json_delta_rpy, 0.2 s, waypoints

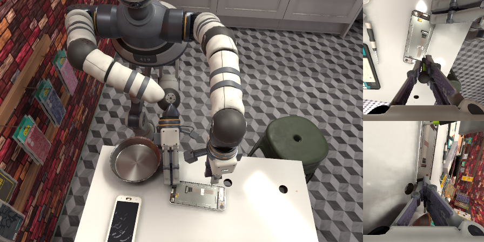R 579 156 23, 82 11 -55, 55 8 83, 0. L 587 272 87, 0 0 -100, -97 -23 0, 10. Camera 891 196 745, -59 -3 -81, -8 100 2

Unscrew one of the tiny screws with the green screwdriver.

{"right": {"position": {"x": 0.0, "y": 0.0, "z": -3.0}, "rotation": {"roll": -0.3, "pitch": 0.7, "yaw": 0.1}}, "left": {"position": {"x": 0.9, "y": 1.1, "z": -4.0}, "rotation": {"roll": 0.0, "pitch": 0.0, "yaw": 29.0}, "grip": 0.00}}
